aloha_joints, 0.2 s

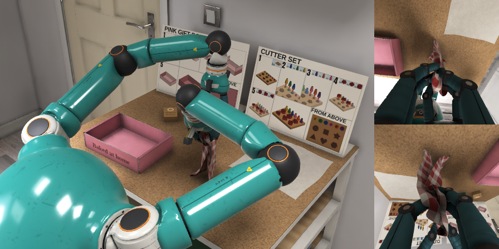R joints 130 50 -68 114 80 -85 -18, 504 30 183, 48 23 -85, -41 91 2, 0, tips 0 -6 146, 12 5 148, -12 5 147. L joints 140 45 -79 69 -67 105 -17, 555 58 227, -5 -1 -100, 27 -96 -1, 0, tips 0 9 145, 12 -3 146, -12 -4 147. Torso joints 342. Base. Camera -226 -759 897, 54 65 -53, 77 -64 0
[2.448, 0.793, -1.380, 1.207, -1.170, 1.826, -0.288, 0.00, 0.000, 0.009, 0.145, 0.012, -0.003, 0.146, -0.012, -0.004, 0.147, 2.275, 0.871, -1.186, 1.996, 1.393, -1.476, -0.318, 0.00, 0.000, -0.006, 0.146, 0.012, 0.005, 0.148, -0.012, 0.005, 0.147, 0.342, 0.000, 0.000, 0.000]

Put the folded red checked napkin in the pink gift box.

[2.470, 0.825, -1.399, 1.237, -1.153, 1.827, -0.295, 0.00, 0.000, -0.006, 0.138, 0.012, 0.007, 0.141, -0.012, 0.008, 0.141, 2.325, 0.807, -1.181, 1.905, 1.480, -1.542, -0.303, 0.00, 0.000, 0.012, 0.137, 0.012, -0.010, 0.140, -0.012, -0.007, 0.141, 0.341, 0.000, 0.000, -0.001]
